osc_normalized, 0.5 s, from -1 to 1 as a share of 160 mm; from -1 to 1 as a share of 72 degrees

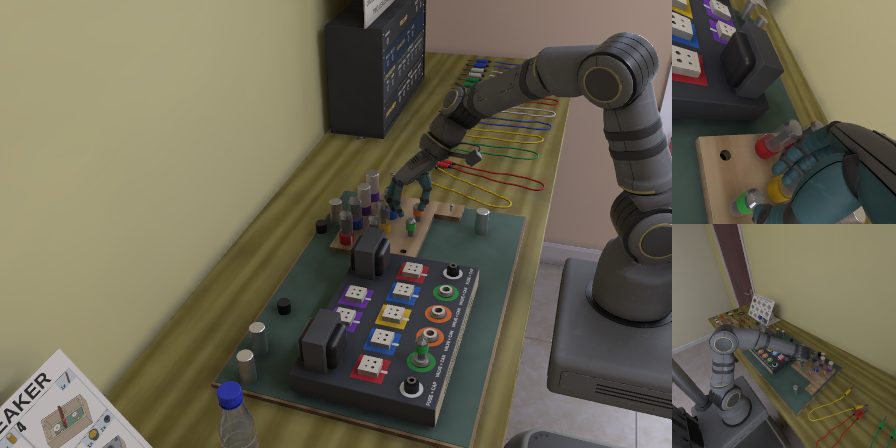R 472 -64 87, 0 0 -100, 82 57 0, 29, tips 13 18 104, 18 60 106, 4 60 105. Base. Camera 194 988 781, 32 -77 -55, -94 -35 -5

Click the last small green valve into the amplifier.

[-0.005, -0.002, -0.167, 0.000, 0.000, 0.000, 0.61, 0.001, 0.037, 0.000, 0.000, -0.061, 0.000, -0.001, -0.050, 0.001, 0.000, 0.000, 0.000]
